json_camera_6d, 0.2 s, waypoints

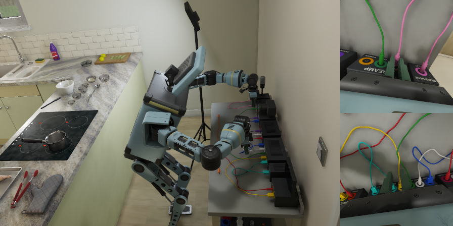R 446 220 1698, 26 82 50, 14 -55 83, 20. L 620 -63 2182, 15 84 53, 14 -54 83, 11. Base. Camera 1239, -13 -84 -53
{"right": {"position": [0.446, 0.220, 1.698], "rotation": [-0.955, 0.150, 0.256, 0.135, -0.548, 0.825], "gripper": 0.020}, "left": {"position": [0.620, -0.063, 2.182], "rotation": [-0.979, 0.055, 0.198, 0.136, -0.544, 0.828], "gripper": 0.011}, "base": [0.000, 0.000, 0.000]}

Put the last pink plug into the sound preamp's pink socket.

{"right": {"position": [0.449, 0.221, 1.699], "rotation": [-0.956, 0.147, 0.254, 0.135, -0.548, 0.826], "gripper": 0.020}, "left": {"position": [0.638, -0.064, 2.179], "rotation": [-0.971, 0.093, 0.220, 0.134, -0.549, 0.825], "gripper": 0.000}, "base": [0.000, 0.000, 0.000]}
